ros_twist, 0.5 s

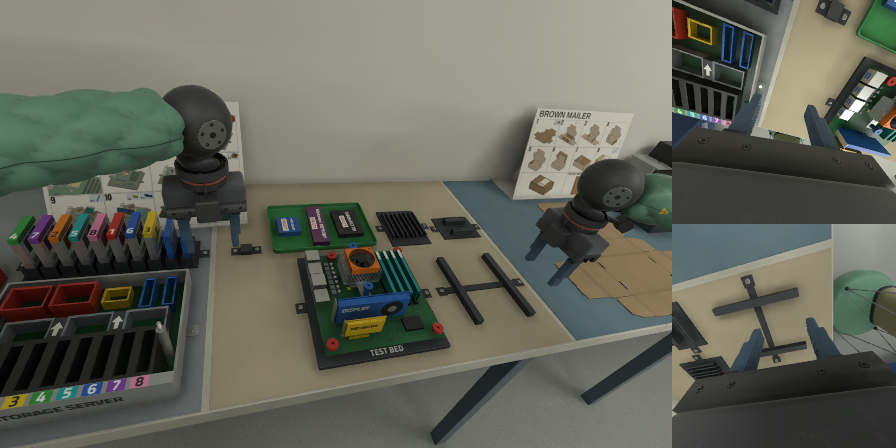R 543 -352 933, 0 0 -100, -100 0 0, 60. L 633 301 982, 0 0 -100, 11 -99 0, 60. Base. Camera 208 247 1380, 72 -27 -64, -23 -96 14

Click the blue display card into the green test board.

right_twist: {linear: {x: -0.001, y: 0.004, z: 0.001}, angular: {x: 0.00, y: 0.00, z: 0.00}}
right_gripper: {position: 0.060}
left_twist: {linear: {x: 0.000, y: 0.000, z: 0.000}, angular: {x: 0.00, y: 0.00, z: 0.00}}
left_gripper: {position: 0.060}
cmd_vel: {linear: {x: 0.000, y: 0.000}, angular: {z: 0.000}}
